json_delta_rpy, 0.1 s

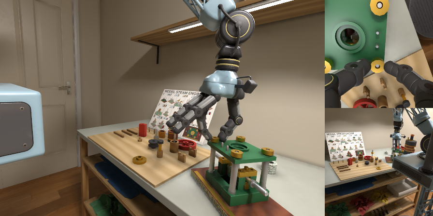R 557 -170 965, -8 5 -100, -82 56 9, 20, tips 0 -25 177, 30 126 155, 0 18 177, -30 126 155. Camera 132 -349 1096, 73 66 -15, 68 -74 5

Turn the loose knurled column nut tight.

{"arm": {"position": {"x": -0.1, "y": 0.3, "z": 2.2}, "rotation": {"roll": 0.1, "pitch": -0.2, "yaw": 1.3}, "thumb": {"thumb_x": 0.0, "thumb_y": -0.3, "thumb_z": 1.1}, "middle": {"middle_x": 0.0, "middle_y": 5.3, "middle_z": 1.4}}}
